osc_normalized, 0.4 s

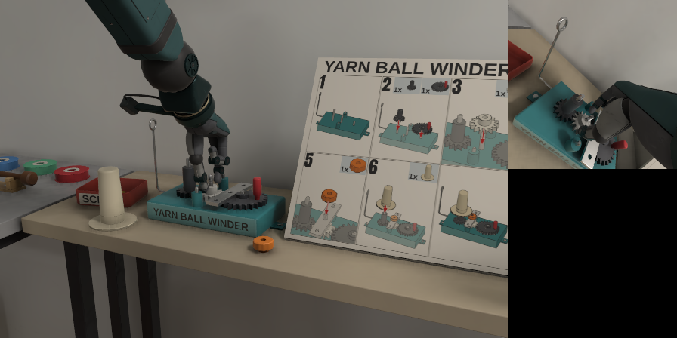R 654 -126 806, 4 -1 -100, 97 -23 4, 19, tips 15 23 124, 16 69 125, 7 45 65. Base. Camera -150 -388 1062, 94 22 -27, 22 -97 -2

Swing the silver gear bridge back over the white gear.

[-0.011, -0.051, 0.181, 0.000, -0.002, -0.028, 0.62, 0.000, 0.000, 0.000, 0.000, 0.000, 0.000, -0.006, 0.001, 0.024, 0.000, 0.000, 0.000]
